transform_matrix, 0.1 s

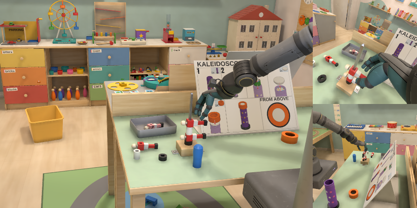R 384 256 142, 0 40 -92, 100 3 1, 31, tips 13 18 104, 18 62 106, 3 62 106. Base. Camera -609 614 547, 92 -19 -34, -20 -98 3
matrix: -0.036 0.999 -0.002 0.384 0.916 0.034 0.400 0.256 0.400 0.013 -0.917 0.142; gripper: 0.031; thumb: 0.013 0.018 0.104; index: 0.018 0.062 0.106; middle: 0.003 0.062 0.106
base: 0.000 0.000 0.000

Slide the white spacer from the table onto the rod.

matrix: -0.029 1.000 0.004 0.349 0.924 0.025 0.382 0.277 0.382 0.015 -0.924 0.135; thumb: 0.013 0.017 0.104; index: 0.018 0.062 0.105; middle: 0.003 0.061 0.106
